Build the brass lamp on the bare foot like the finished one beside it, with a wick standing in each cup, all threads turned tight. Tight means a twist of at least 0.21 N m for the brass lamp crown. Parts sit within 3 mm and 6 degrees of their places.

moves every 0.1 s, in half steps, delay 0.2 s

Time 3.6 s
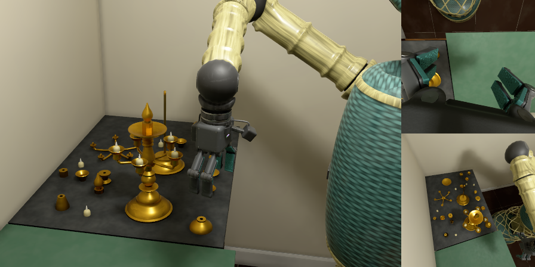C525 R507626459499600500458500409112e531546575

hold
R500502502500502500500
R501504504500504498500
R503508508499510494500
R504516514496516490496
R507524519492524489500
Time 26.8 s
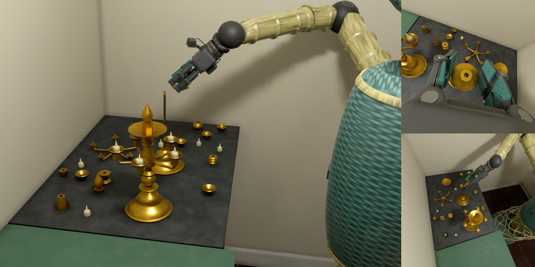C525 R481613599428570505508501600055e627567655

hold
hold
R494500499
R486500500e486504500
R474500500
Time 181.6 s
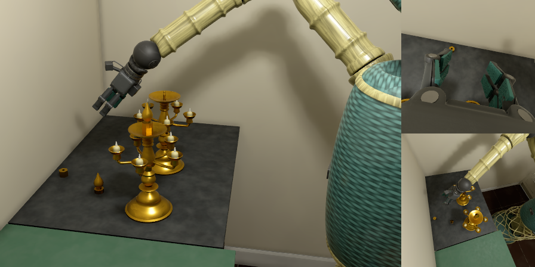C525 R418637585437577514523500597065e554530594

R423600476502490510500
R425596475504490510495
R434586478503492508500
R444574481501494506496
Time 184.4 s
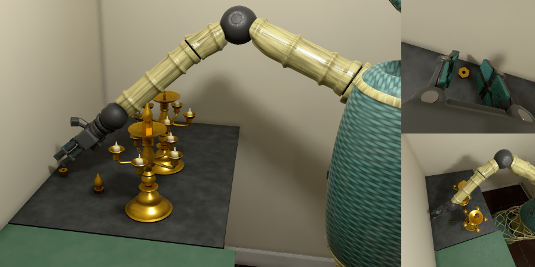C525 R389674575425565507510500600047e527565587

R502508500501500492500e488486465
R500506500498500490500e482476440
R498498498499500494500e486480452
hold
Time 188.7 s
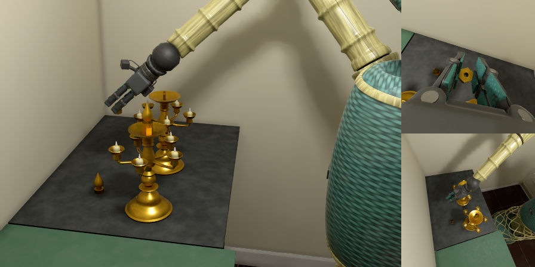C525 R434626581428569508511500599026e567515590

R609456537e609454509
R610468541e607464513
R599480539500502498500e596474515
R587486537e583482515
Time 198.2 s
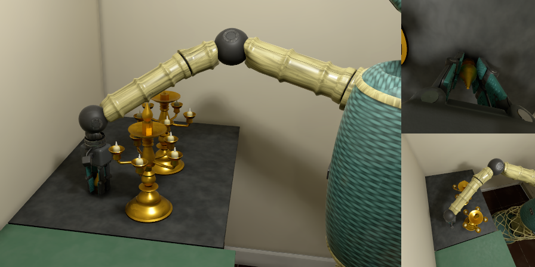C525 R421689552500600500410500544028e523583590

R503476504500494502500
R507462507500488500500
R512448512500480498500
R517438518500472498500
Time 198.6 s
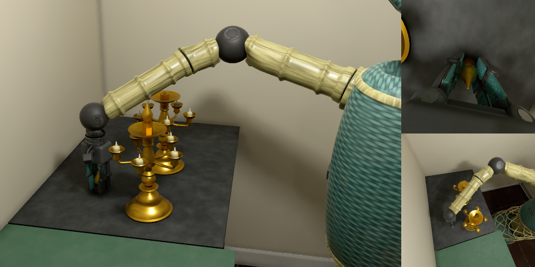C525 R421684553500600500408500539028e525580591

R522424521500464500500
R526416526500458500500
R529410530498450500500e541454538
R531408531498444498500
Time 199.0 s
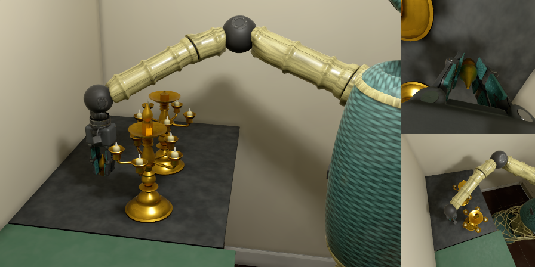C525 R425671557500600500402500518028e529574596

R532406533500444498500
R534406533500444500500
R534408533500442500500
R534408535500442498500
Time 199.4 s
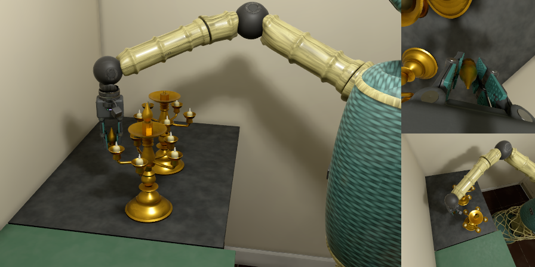C525 R433649565499600500404499472028e542563608

R536412537500442498500
R539416538500442500500
R545422541500442500500
R548428545500444498500
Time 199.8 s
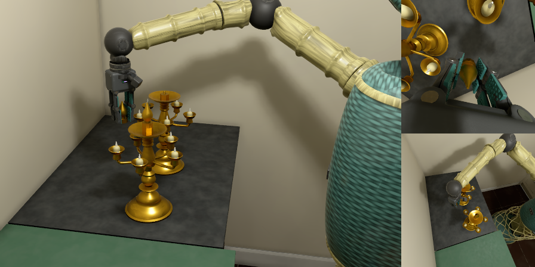C525 R441630573500600500426500433028e552557616

R553440550500444498500e557484540
R557454552500444500500
R559464553500444500500
R559476553500444498500
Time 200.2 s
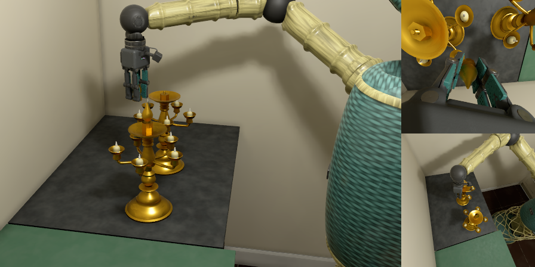C525 R452617584499600500460500408028e565554625

R554486548500450498500
R547494541500458498500
R538498532500466500500
R530500526500474500500
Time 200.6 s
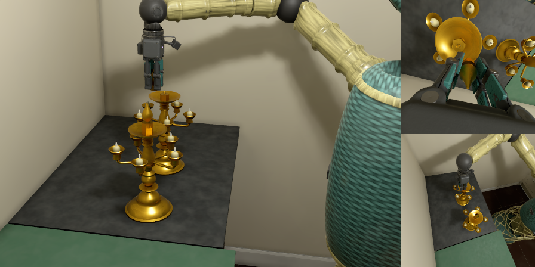C525 R464614595500600500497500400028e577556635

R521500517500482500500
R511500508500490500500
R505498503502496498500
hold
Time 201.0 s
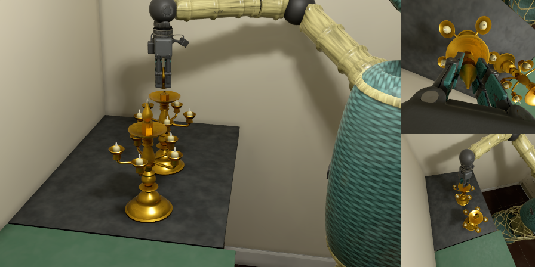C525 R469614599500600500512500401028e583558639

R500498498500500500500
hold
hold
hold
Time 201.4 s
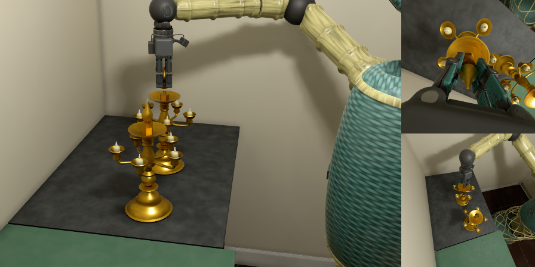C525 R469614599500600500513500401028e582558638

R500500498
R502502500
R502506500
R502506500
R500508500
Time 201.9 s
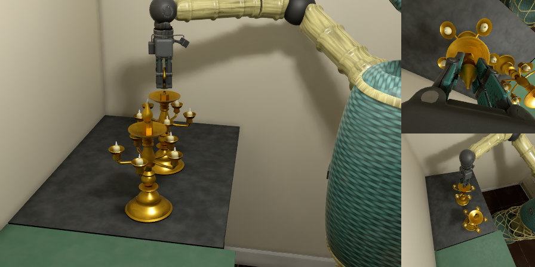C525 R470615599500600500513500401028e583559639

R500508500
R500508498
R500506498
R502506498
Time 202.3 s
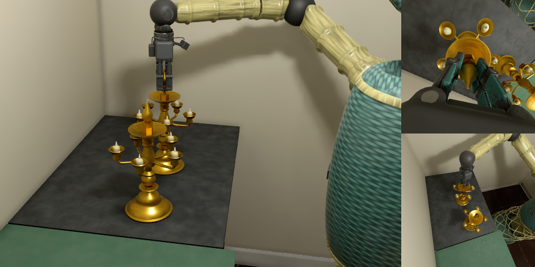C525 R469617600500600500513500401028e583559639

R502504498
R500502500
R500498500
hold
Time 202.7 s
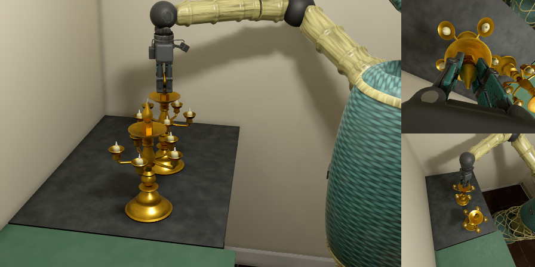C525 R470619599500600500513500401028e582560639

hold
R500500500
R500500500500506500500
R500500500500528500500
R500500500500556500500
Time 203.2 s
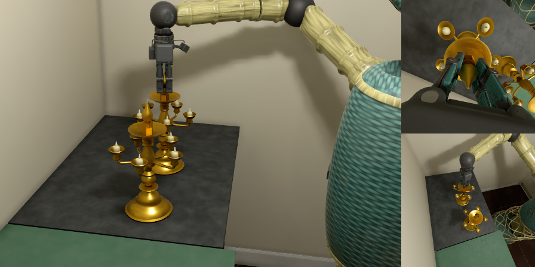C525 R470619599500600500512500401028e582560639

R500500500500582500500
R500500500502598500500
R500500500502604500500
R500500500502604500500
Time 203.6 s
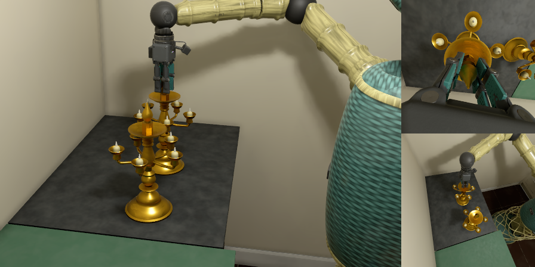C525 R470619599500600500456500410028e583556638

R500500500502604498500
R500500500502606498500
R500500500502606498500
R500500500502604498500
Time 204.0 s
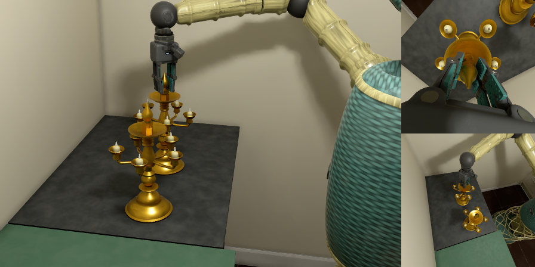C525 R470619599500600500405500470028e584550635

R500500500502604500500
R500500500502604498500
R500500500500606498500e500462474
R500500500500604500500
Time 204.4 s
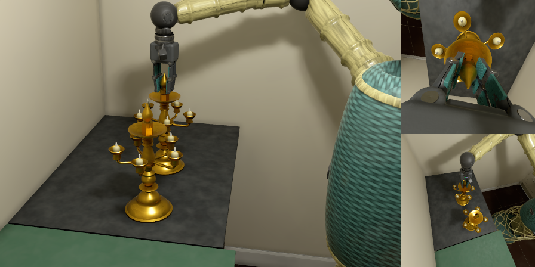C525 R470619599500600500411500547028e584543631

R500500500502604500500
R500500500502606498500
R500500502502606500500
R500500502502604500500
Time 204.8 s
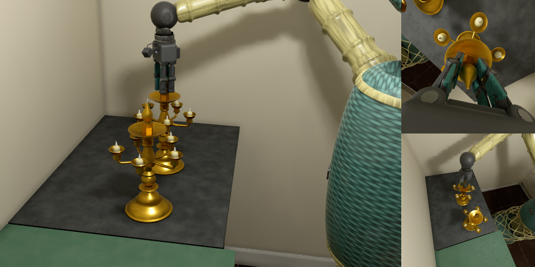C525 R470619599500600500472500596028e584535625

R500500502502604500500
R500500502502604500500e493454455
R500500502502606500500
R500500502502606498500
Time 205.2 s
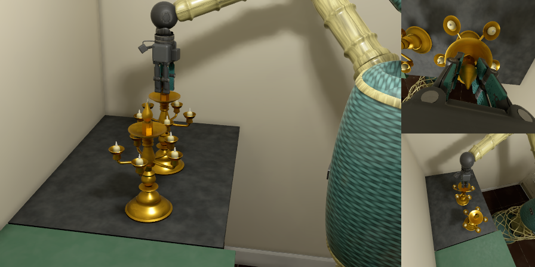C525 R470619599499600499548501587028e583526617

R500500502502604498500
R501500504502604498500
R501500504502604498500e481458434
R501500504502606498500
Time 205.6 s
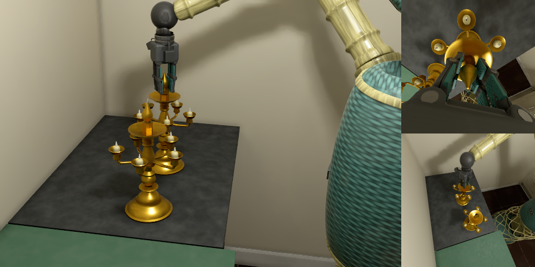C525 R470619599499600499596501526028e581518606

R501500504502606498500
R501500504502602498500
R501500504502588498500e489488471
R501500504502570498500e502506510
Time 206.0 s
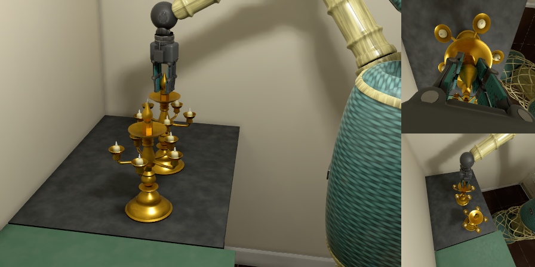C525 R470619599500600500587500450028e578510592

R501500504500542500500
hold
hold
hold
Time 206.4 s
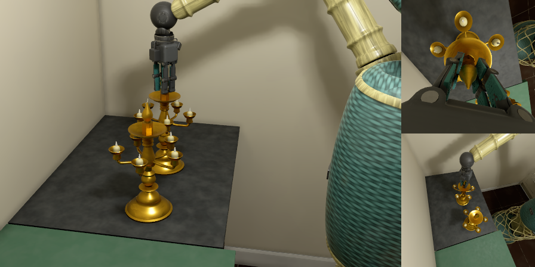C525 R470619599500600500565500424028e578510592

R500498502500500500500
hold
hold
hold
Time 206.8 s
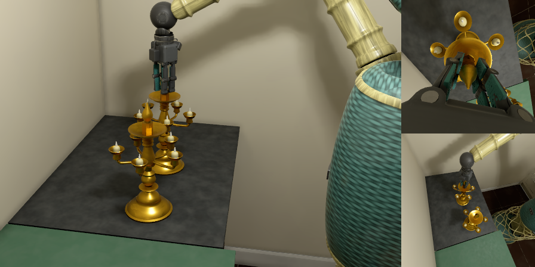C525 R470619599500600500564500423028e578510592

R500500502500498500513
Re502504510
R500502502e505508517
Re504508514
R502500498500496500500
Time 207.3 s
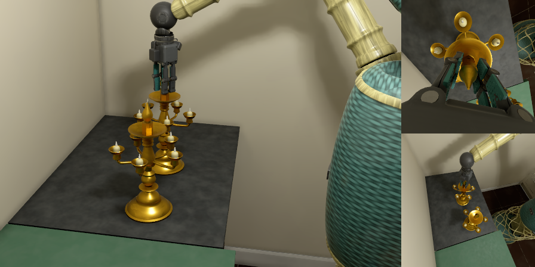C525 R470619599500600500564500423041e578511594

R501500496500476500500e511522543
R500500498500448500500e519544578
R501502504498422500500
R498500502498404500500
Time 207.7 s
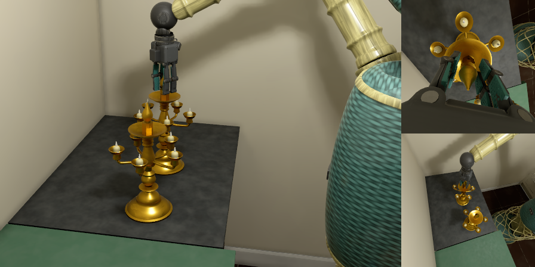C525 R470619599500600501574500433041e580516603

R499498494500398500500
R499498494500396500500
R500500500498396500500
R500502502498396500500
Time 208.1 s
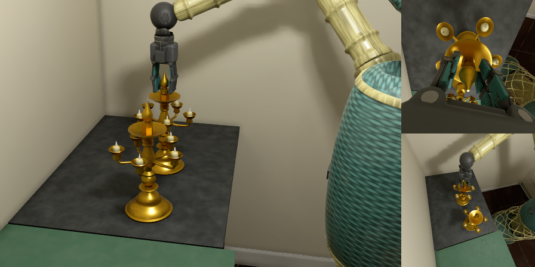C525 R470619599500600501600500498041e582525615

R500500498498396500500
R499498496500396500500
R500500498500396500500
R500502500498396500500
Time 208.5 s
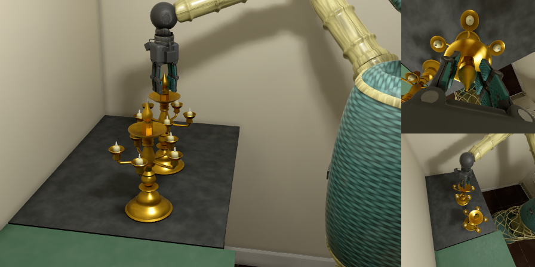C525 R470619599500600500572500570041e584534624

R500502500498398500500
R500500498498396500500
R502498498500396500500
R500500498500396500500
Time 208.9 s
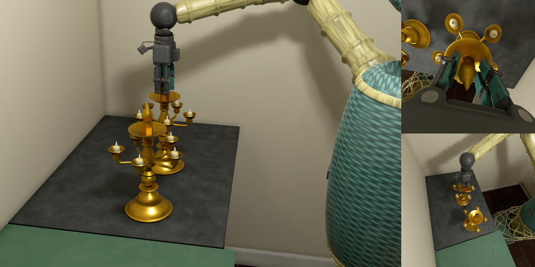C525 R470619600500600500501500600041e584543630

R500500498498396500500
R500500500498396500500
R500500500500396500500
R500500498500396500500
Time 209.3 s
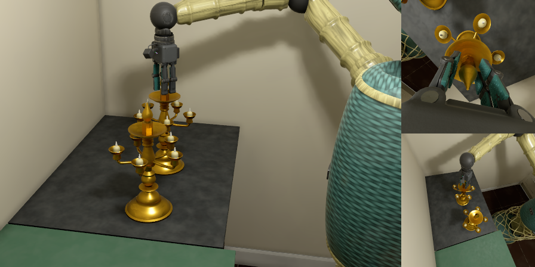C525 R470619599500600500429500571041e584550635

R500500498498396500500
R500500498498396500500
R502500498500396500500
R500500498500396500500
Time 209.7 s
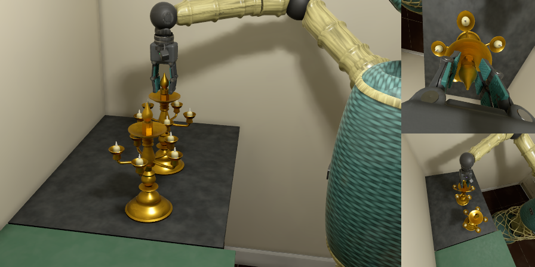C525 R470619600500600500400500499041e583556638

R500500498500408500500e500504502
R500500500498426500500
R500498498500454500500
R500498500500482500500
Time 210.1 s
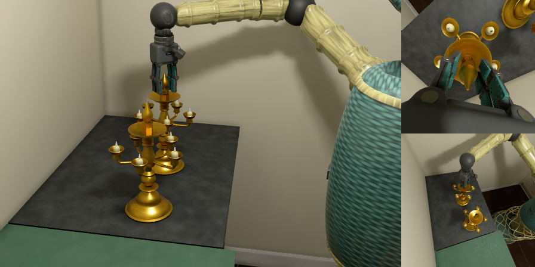C525 R470619599500600500426500433041e583559639

hold
R500500498500500500478
R500500498
hold
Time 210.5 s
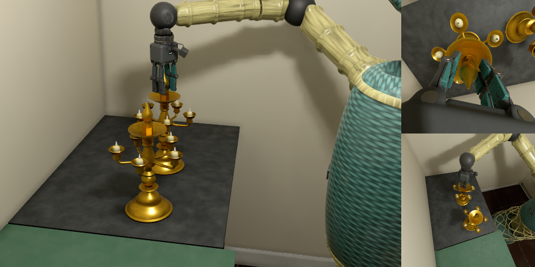C525 R470619599500600500436500423041e583559639

hold
R500500500500502500500
R500500500500524500500
R500500500500552500500
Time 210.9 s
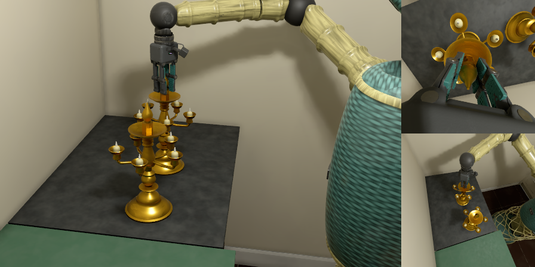C525 R470619599500600500436500423028e583559639

R500500500500578500500
R500500500502594500500
R500500500502602500500
R500500500502604500500
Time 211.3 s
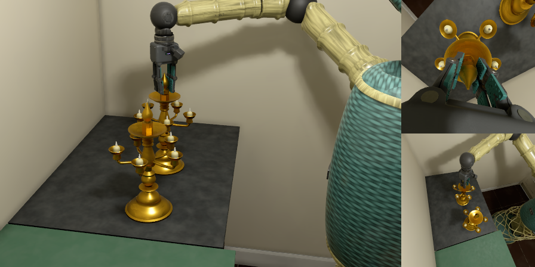C525 R470619599500600500405500468028e583555637

R500500500502604500500
R500500500502604498500
R500500500502604498500
R500500500502604498500
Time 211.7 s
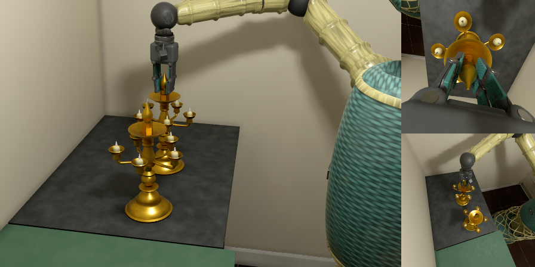C525 R470619599499600500410500544028e584549634

R500500500502604498500
R500500500500606498500
R500500500500604498500
R500500500502604498500
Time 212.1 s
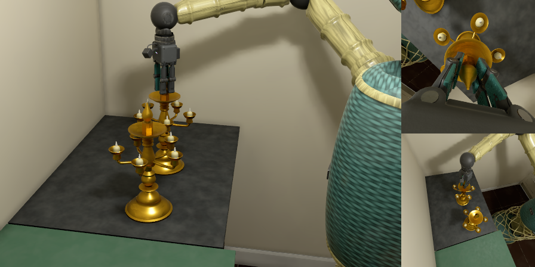C525 R470619599499600500469500595028e584542630

R500500500502604498500
R500500500500604498500
R500500500500604498500
R500500500500604498500
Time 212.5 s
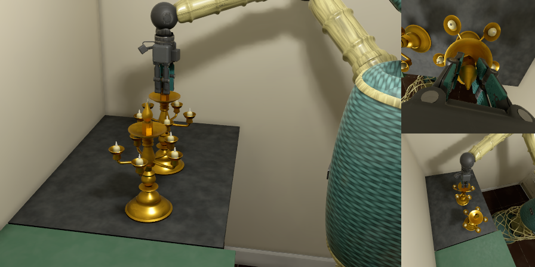C525 R470619599499600500546500589028e584534624

R500500500502604498500e493456455
R500500500502604498500
R500500502502606498500
R500500502502604498500
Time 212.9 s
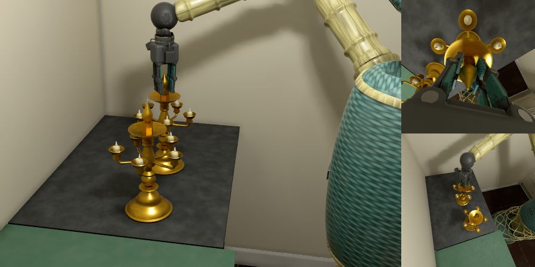C525 R470619599499600500595501530028e583525615

R500500502502604498500
R500500502500604498500
R500500502500592498500e491478467
R500500502502574498500e493488481
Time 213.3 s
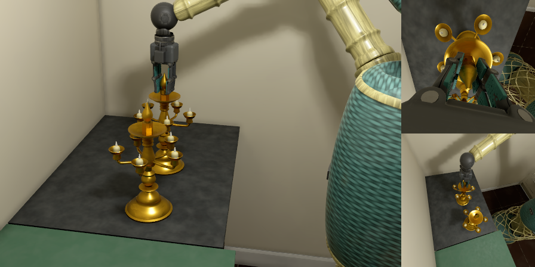C525 R470619599499600500588500453028e581517604

R500500502502546498500
hold
hold
R500500502500500498513
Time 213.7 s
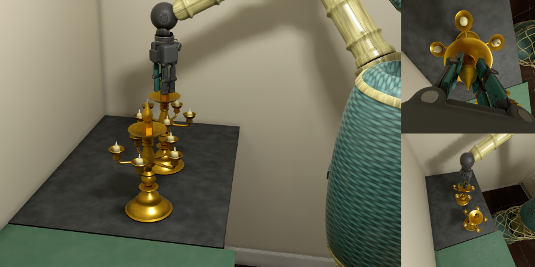C525 R470619599500600500565500424028e580515601

hold
hold
hold
R501500496500498500500
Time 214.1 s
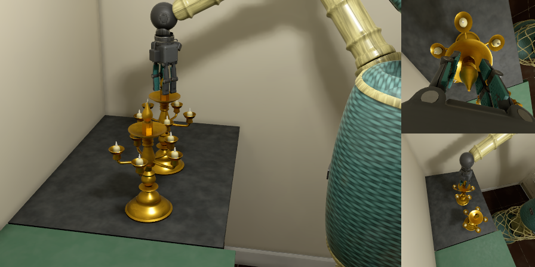C525 R470620600500600500565500424041e580515601

R501500496500476500500
R500500498500448500500
R498500502500422500500
R500500500498406500500
